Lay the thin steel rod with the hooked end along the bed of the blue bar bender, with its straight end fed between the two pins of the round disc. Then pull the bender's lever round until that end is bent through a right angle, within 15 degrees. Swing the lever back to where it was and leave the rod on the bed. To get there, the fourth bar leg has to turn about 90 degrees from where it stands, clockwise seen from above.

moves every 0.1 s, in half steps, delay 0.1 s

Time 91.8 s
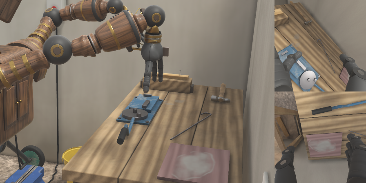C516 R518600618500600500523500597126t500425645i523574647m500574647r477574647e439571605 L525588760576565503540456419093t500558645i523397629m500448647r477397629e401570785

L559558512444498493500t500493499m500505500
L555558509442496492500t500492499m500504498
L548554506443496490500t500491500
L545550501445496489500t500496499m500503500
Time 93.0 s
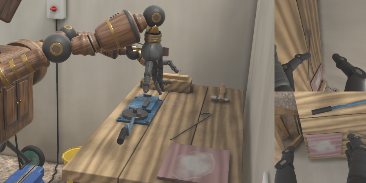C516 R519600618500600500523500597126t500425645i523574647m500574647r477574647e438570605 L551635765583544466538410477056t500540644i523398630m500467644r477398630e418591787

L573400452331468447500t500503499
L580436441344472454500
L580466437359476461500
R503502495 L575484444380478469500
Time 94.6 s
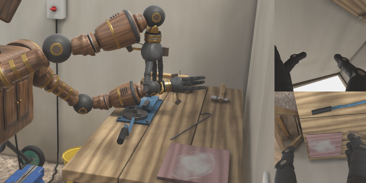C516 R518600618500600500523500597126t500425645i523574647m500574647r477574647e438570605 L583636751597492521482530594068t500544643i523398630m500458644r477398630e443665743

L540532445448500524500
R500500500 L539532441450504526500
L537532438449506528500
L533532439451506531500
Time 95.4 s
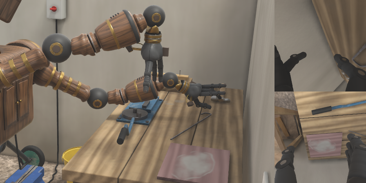C516 R518600618500600500523500597126t500425645i523574647m500574647r477574647e438570605 L598652725589545502460576552068t500544643i523398630m500458644r477398630e463651722

L501528478459506532500
L494524489463504529500
L489520496470502525500
L487518502478500520500
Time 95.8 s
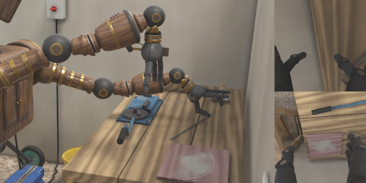C516 R518600618500600500523500597126t500425645i523574647m500574647r477574647e438570605 L598659720576562482444577531068t500544643i523398630m500458644r477398630e469638721

L489512502483500515500
L493506503490500508500
L498502502495500503500
hold
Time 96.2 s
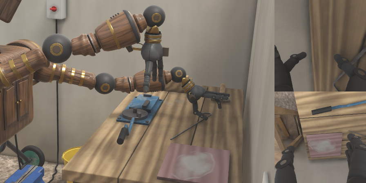C516 R518600618500600500523500597126t500425645i523574647m500574647r477574647e438570605 L596661720570567475437574522068t500544643i523398630m500458644r477398630e470633723

hold
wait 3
L498496502
hold
hold
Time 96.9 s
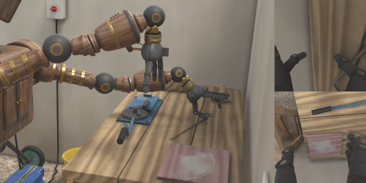C516 R518600618500600500523500597126t500425645i523574647m500574647r477574647e438570605 L596661721570567475437575522068t500544643i523398630m500458644r477398630e470632723

L500500500
hold
L500500500
L498504500
L496508499
L496510501
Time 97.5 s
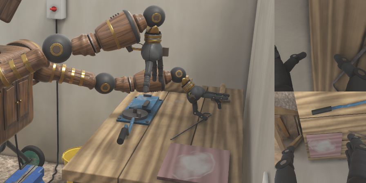C516 R518600618500600500523500597126t500425645i523574647m500574647r477574647e438570605 L596662721570567475437574522068t500544643i523398630m500458644r477398630e470633723

L496508501
L496506501
L498508502
L498510502
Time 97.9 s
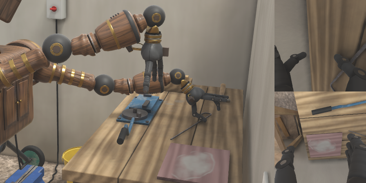C516 R518600618500600500523500597126t500425645i523574647m500574647r477574647e438570605 L595664721570567475437575522068t500544643i523398630m500458644r477398630e470635723

L498508500
L500508500
L500508500
L498506500
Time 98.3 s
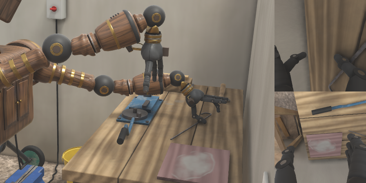C516 R518600618500600500523500597126t500425645i523574647m500574647r477574647e438570605 L595666721570567475437575522068t500543643i523398630m500458644r477398630e469636723

L498510500
L500512500
L500500500t500503500
L502498498t500505501
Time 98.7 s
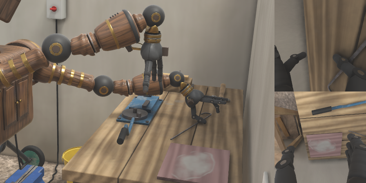C516 R518600618500600500523500597126t500425645i523574647m500574647r477574647e438570605 L594667721570567475437574522065t500541642i523398630m500458644r477398630e469636724

hold
Lt500505501
hold
hold
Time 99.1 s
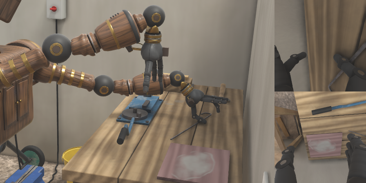C516 R518600618500600500523500597126t500425645i523574647m500574647r477574647e438570605 L595666721570567475437575522067t500543643i523398630m500458644r477398630e469636723

L489504504503500507500t500505500
L476506507505500513500
L467506512507500518500
L460506514506500520500
L456508515507500524500t500506500
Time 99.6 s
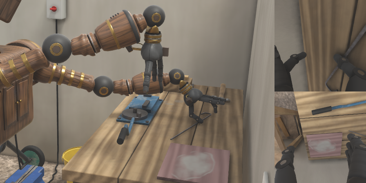C516 R518600618500600500523500597126t500425645i523574647m500574647r477574647e438570605 L590666722565573477431569524067t500543643i523398630m500458644r477398630e469637724

L454510515509500526500
L454510513509500524500
L456510514508502522500
L463510513506502520500
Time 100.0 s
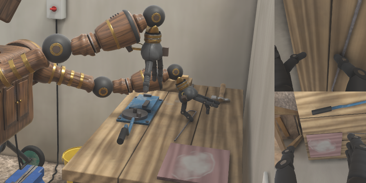C516 R518600618500600500523500597126t500425645i523574647m500574647r477574647e438570605 L581668725551584482421554528067t500543642i523398630m500458644r477398630e468638725

L471510510505500515500
L482508507502500509500
L493506503
L498506502500500502500
